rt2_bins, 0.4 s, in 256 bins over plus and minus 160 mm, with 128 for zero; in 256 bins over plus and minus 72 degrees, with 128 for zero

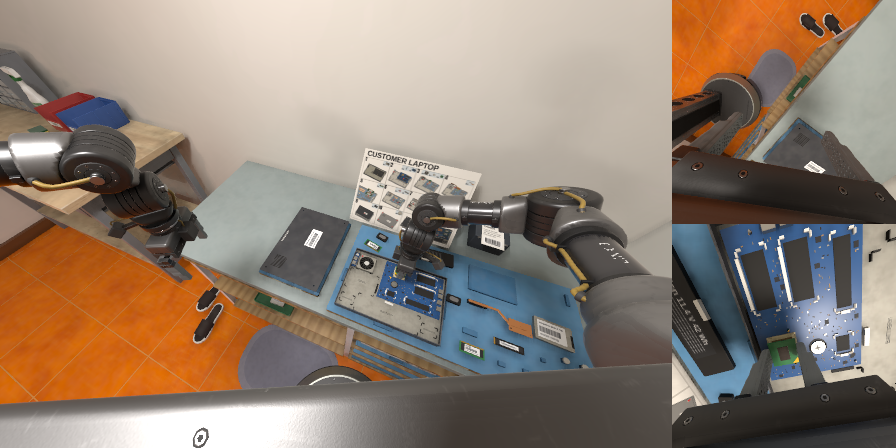R 473 -250 878, 0 0 -100, -91 42 0, 35. L 440 339 1090, 0 0 -100, 100 0 0, 110. Base. Camera 126 -8 1582, 62 -3 -78, -5 -100 0

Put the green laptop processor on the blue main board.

0 128 128 122 128 128 130 196 128 128 128 128 128 128 0 128 128 128
